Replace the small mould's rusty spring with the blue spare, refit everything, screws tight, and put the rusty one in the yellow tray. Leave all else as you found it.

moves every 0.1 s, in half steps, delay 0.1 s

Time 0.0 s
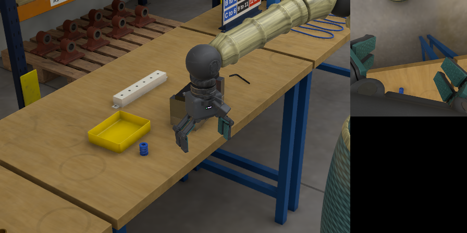C531 R512711571500600500410501456112e611637636

hold
B504500503
B515500511
B529501522
R494504506 B541501533
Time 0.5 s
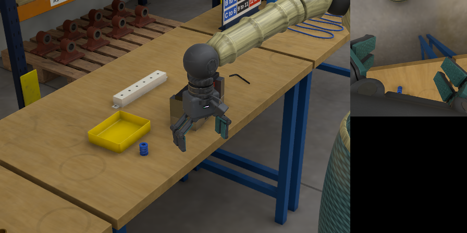C531 R506711572500600501412500453112e603637642

R495504503 B550502538
R499500498 B555502543
B557502543
B555502542
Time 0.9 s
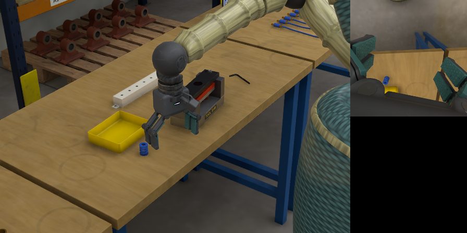C531 R486711578500600500418500442112e573637659

B549502537
B539501530
B526501519
B512500509
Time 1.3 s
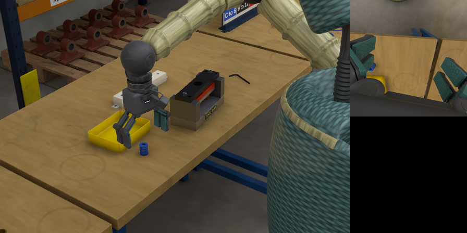C531 R470712580501600500424501435112e550637668

R505496497
hold
R500500500
hold
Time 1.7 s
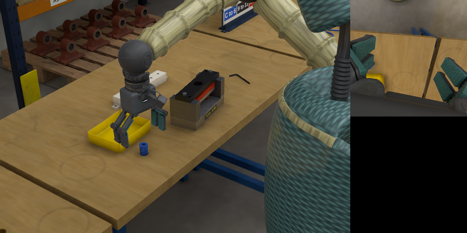C531 R470711580500600501424500435112e549637669

hold
R502498499
hold
hold
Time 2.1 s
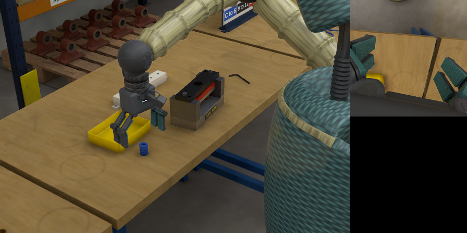C531 R470711580500600500424500435112e549637669

R504486507500502500500
R508474518500506500500
R519478547500516500500
R529492576500526500500
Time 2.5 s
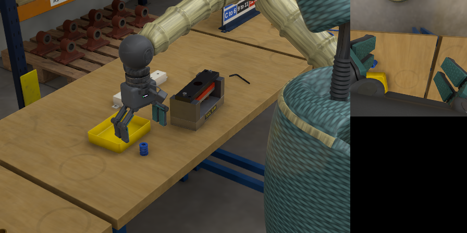C531 R472708585500600501420501440112e554635672

R537498594500532500500
R540500599500534500500
R538498596500534500500
R538500596500534500500
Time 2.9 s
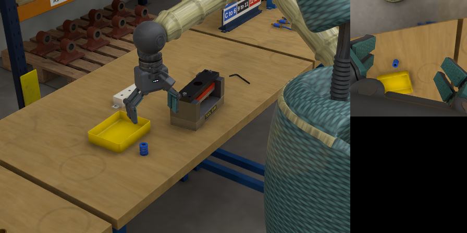C531 R480708606500600500408500461112e571635683

R537500599502534499500
R539500598501532497500
R538498596499534498500
R536500597500534500500
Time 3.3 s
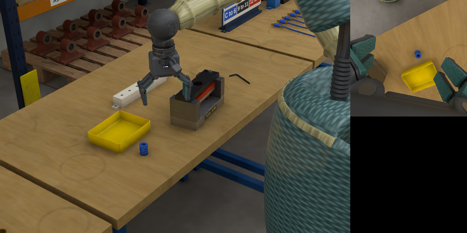C531 R487708625500600500401500483112e585635690

R537500599502534499500
R539500598502534499500
R538498596502534499500
R538498596502532499500
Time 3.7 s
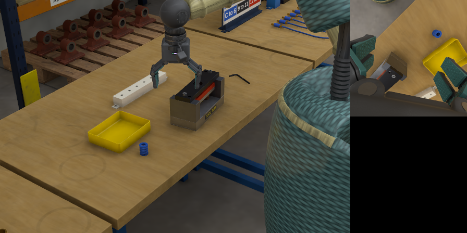C531 R497707650500600500401500513112e607637698

R538500596502532499500
R538500596500534500500
R536500592500532500500
R535500586502530499500
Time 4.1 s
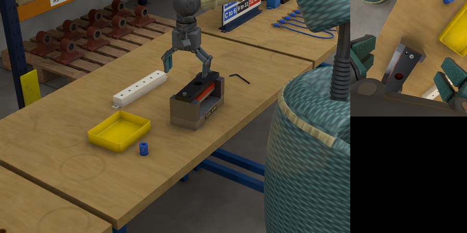C531 R505708671500600499407500537112e621640701

R526500566502522499500
R515498542502514499500
R506498519502508499500
R502500503
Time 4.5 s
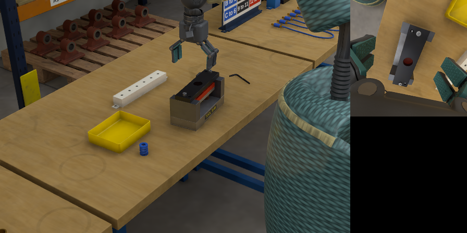C531 R509707682500600499413500549112e627641701

hold
hold
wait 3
R497498499
hold
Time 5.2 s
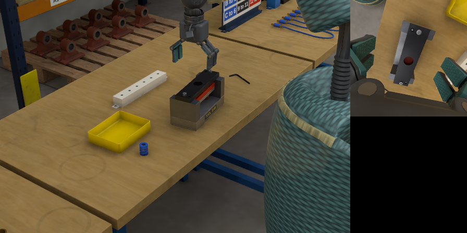C531 R509708682500600500413500549112e627641701

R499500498
hold
hold
R491500491500528500460
R481502483500556500460
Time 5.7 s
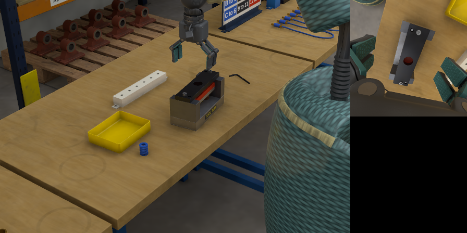C531 R509708681500600500414500551112e626640701

R476516477500566500460
R477536479500568500460
R487554485500568500460e478498498
R497562490500564500464
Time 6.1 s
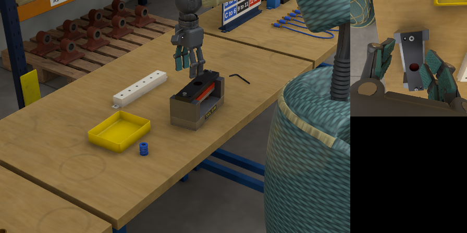C531 R504713677500600500450500587057e620637699

R503552494500552500500
R502532495501536502500
R500514496499520503500
R502504499
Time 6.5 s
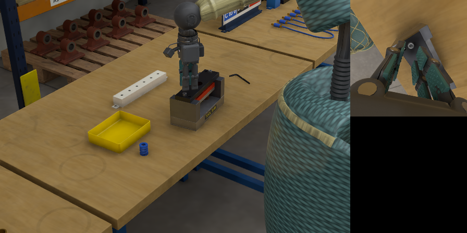C531 R504723676500600500483500598024e619637699

R501500502500500500500
R500500500
hold
R500504500
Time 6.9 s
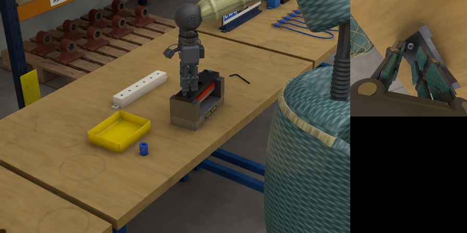C531 R504723676500600500484500599024e619637699

R500508500
R500510500
R500508500
R500508500
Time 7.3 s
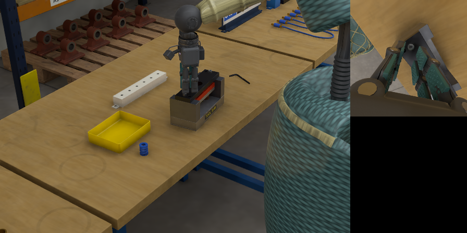C531 R504725676500600500484500599024e619638699

R500508500
R500510500
R500510500
R500508500
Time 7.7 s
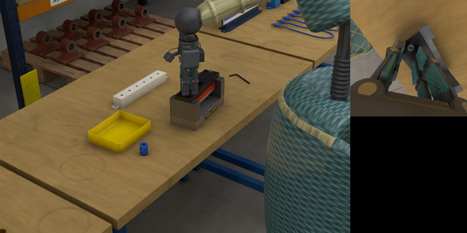C531 R505727676500600500484500599024e619638700

R500508500
R499510498
R499510498
R499510498
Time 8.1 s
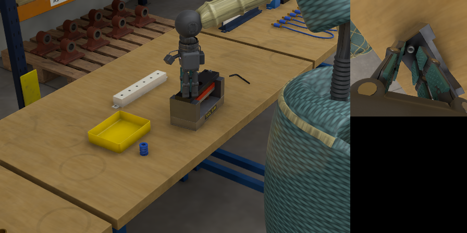C531 R505729676500600500484500599024e618639700

R500500500
hold
hold
hold
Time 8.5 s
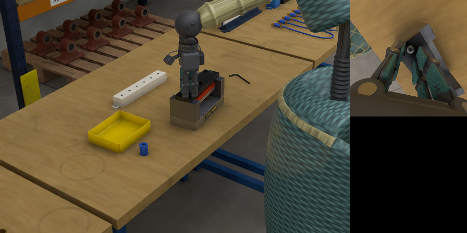C531 R505729676500600500484500599024e618639700

hold
hold
hold
R499498498500500500476
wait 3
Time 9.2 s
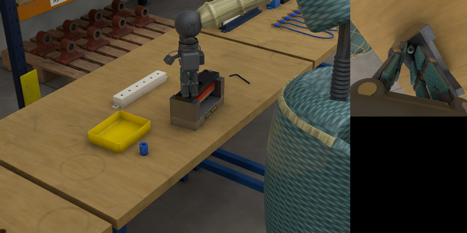C531 R505729676500600500484500599012e618639700

R501500502500494500500
R498500505500458500500
R497500511500418500500
R494500510500402500500
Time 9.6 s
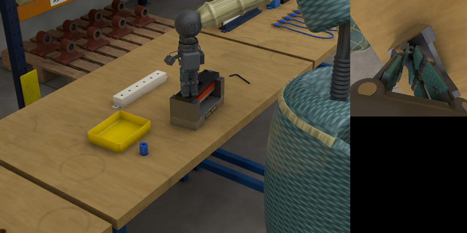C531 R504729677500600500462500592011e619642702

R491500509503400501500
R491500508503398501500
R490500506500398500500
R488500502500398500500
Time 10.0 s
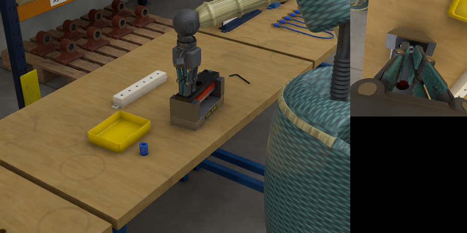C531 R502729679500600500408500540011e618649704

R488500500501398502500
R489502497501398502500
R490502494500400500500e490530510
R492502493500398500500e490530510
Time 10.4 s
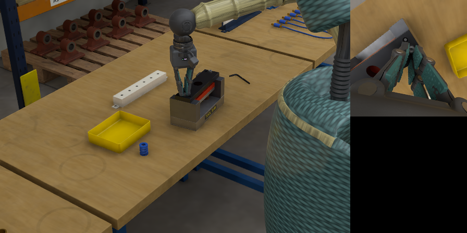C531 R499729679500600500406500465010e615654706

R492502491501394502500e491530509
R494502490501394502500
R498502488500394500500
R501502490500416500500
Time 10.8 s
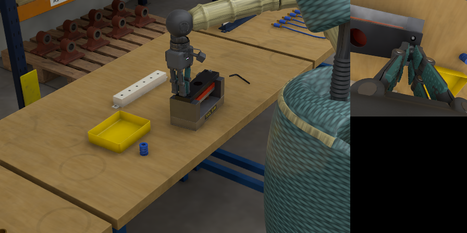C531 R497729677500600500460500408010e613660708

R503502494500454500500
R503502498500480500500
R504502500500490500500
R504502500502490499500
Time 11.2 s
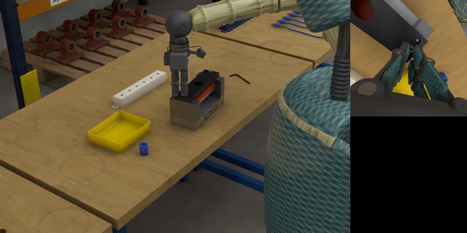C531 R497728676499600500492500400010e613661708

R504502500501490497500
R504502500501490497500
R504502500500492500500
R504502500500492500500
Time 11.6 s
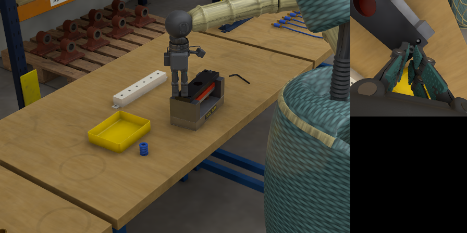C531 R497728675499600500500500400010e613661708

R504502500501490497500
R504502500501490497500
R504502500502492499500
R504502500502492499500
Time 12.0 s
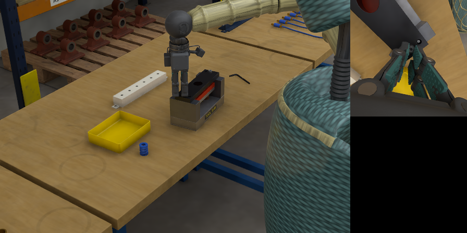C531 R497728675500600500507500400010e613662708

R504502500500490500500
R504502500499490498500
R504504500501492497500
R504502500502492499500
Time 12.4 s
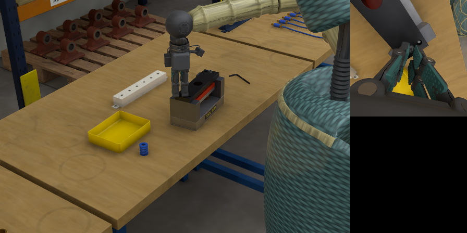C531 R497728675499600500515500401010e613662709

R504502500502490499500
R503504496501490497500e494538510
R501504493501488497500e488590520
R502504495499490498500e488622523
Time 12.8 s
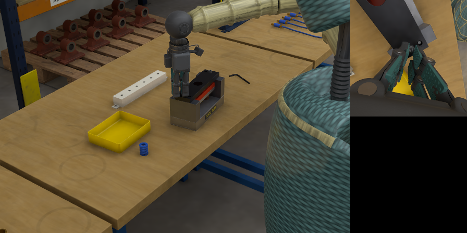C531 R497728674500600500522501402010e612665709

R504504500498494501500e490636519
R505504502e491632512
R506504503498500501500
hold
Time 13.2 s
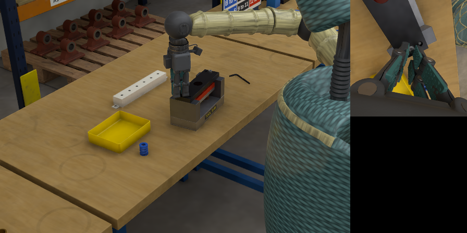C531 R497728674500600501528501404010e609694713

hold
hold
hold
Re498528501
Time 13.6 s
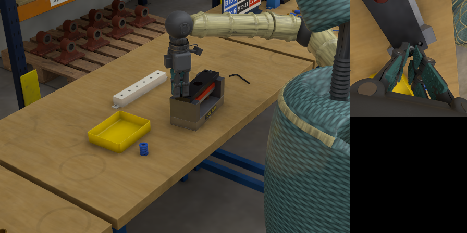C531 R497728674499600500528500404010e609694713

hold
hold
hold
R505504509499546498511
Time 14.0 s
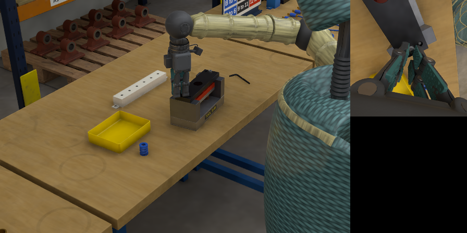C531 R497728674499600500528500404010e608697713

R505504513499590498500e507496501
R506506515501604497500e508498502
R502502512502604499500e507496501
R503504510500602500500e510496501
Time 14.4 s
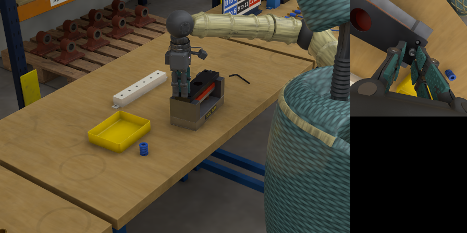C531 R498729677500600500457500410022e610696713

R508502507500602500500
R509504509500602500500
R511502503500600500500e514496501
R510502501500600500500e515502503
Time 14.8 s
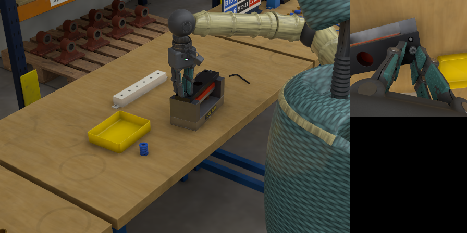C531 R499729679500600500410500456022e612694714

R512502500498602501500e514498501
R511502499500602500500e514492501
R513502495500600500500e512496500
R510502494500600500500e510500501
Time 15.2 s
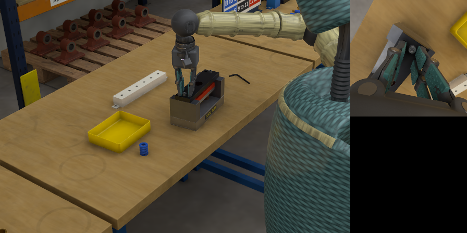C531 R502729679500600500409500540022e616693714

R509502491500598500500
R508502489500598500500
R505502488498596501500e506494499
R501502490498578501487e502498499
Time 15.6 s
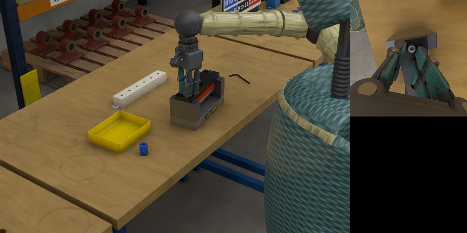C531 R504729677500600500460500592022e617692714

R499502498500506500500e500502500
R497502506500436500500e498510501
R492502511500406500500
R491502509500400500500
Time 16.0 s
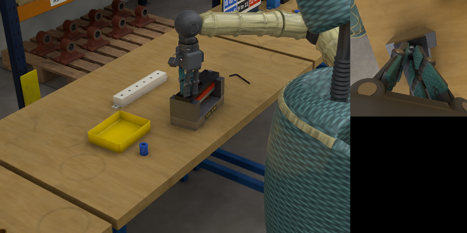C531 R504729678500600500436500577012e617693714

R491502508500402500496e493506499
R489502504500400500500e488512500
R488502502502398499500e486510499
R488502500502396499500e487508501
